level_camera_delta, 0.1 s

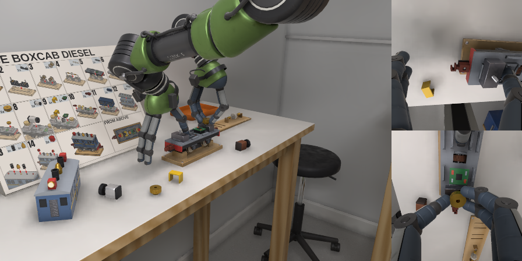R 34 263 904, -5 100 3, -87 -6 49, 14, tips 0 -17 144, 12 14 146, -12 15 146. L -65 296 786, 8 99 11, 63 -14 76, 126, tips 0 75 145, 12 -74 147, -12 -74 147. Base. Camera 351, 1 31 95, 100 -2 0

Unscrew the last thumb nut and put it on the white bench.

R501500503501429499486t500509497i500495498m500492497 L500506498497500502492t500488504i500500500m500501500 B500500500
